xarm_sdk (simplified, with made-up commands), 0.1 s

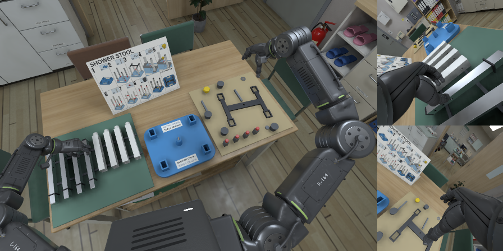R 596 -400 1150, 0 0 -100, 99 16 0, 81, tips 13 -10 103, 18 89 104, 3 90 105, -11 90 102, -24 88 86. L 534 357 828, 0 -1 -100, -16 99 -1, 26, tips 12 -20 104, 20 -59 105, 5 -59 105, -8 -34 56, -18 -33 50. Base. Camera 130 -31 1683, 45 -13 -88, -24 -97 2
right.set_servo_cartesian([595.5, -399.5, 1149.5, 180.0, 0.0, 98.9])
right.set_gripper_position(850)
right.move_thumb(12.7, -10.4, 103.3)
right.move_index(17.7, 89.1, 104.2)
right.move_middle(3.3, 89.7, 105.3)
right.move_ring(-10.5, 90.0, 102.1)
right.move_little(-23.7, 87.9, 85.7)
left.set_servo_cartesian([534.2, 357.2, 828.3, -179.4, -0.2, -170.5])
left.set_gripper_position(279)
left.move_thumb(12.2, -19.7, 104.5)
left.move_index(19.8, -58.5, 104.9)
left.move_middle(5.2, -59.0, 104.9)
left.move_ring(-8.5, -33.9, 55.6)
left.move_little(-17.9, -32.6, 50.1)
base.move(0.0, 0.0, 0.0)

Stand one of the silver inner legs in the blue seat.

right.set_servo_cartesian([595.3, -399.5, 1149.3, 180.0, 0.0, 98.9])
right.move_thumb(12.5, -10.3, 103.3)
right.move_index(17.8, 89.0, 104.3)
right.move_middle(3.3, 89.6, 105.3)
right.move_ring(-10.6, 89.9, 102.2)
right.move_little(-23.7, 87.8, 85.8)
left.set_servo_cartesian([536.2, 356.4, 825.6, -179.9, -0.2, -171.0])
left.set_gripper_position(280)
left.move_thumb(12.3, -19.4, 104.5)
left.move_ring(-8.5, -34.0, 54.8)
left.move_little(-17.7, -32.6, 50.2)
base.move(0.1, -0.1, 0.0)
